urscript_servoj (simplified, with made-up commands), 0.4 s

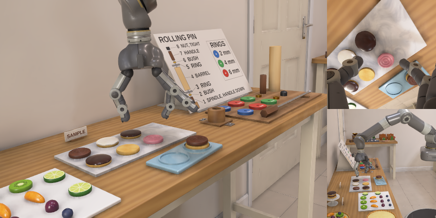R joints -48 56 -36 78 16 68 104, 649 284 80, -1 -1 -100, -47 -88 1, 80, tips 0 -53 176, 30 121 160, 0 50 178, -30 121 160. Torso joints 748. Camera -96 658 292, 84 -48 -24, -51 -86 -6
servoj([-0.8330, 0.9848, -0.6322, 1.3556, 0.2876, 1.1887, 1.8184])
rq_move(122)
set_thumb([0.000, -0.053, 0.176])
set_index([0.030, 0.121, 0.160])
set_middle([0.000, 0.050, 0.178])
set_ring([-0.030, 0.121, 0.160])
set_torso([0.748])

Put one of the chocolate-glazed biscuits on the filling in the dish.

servoj([-0.7480, 1.1246, -0.6056, 1.0914, 0.2585, 1.2934, 1.8066])
set_thumb([0.000, -0.052, 0.176])
set_index([0.030, 0.124, 0.157])
set_ring([-0.030, 0.124, 0.157])
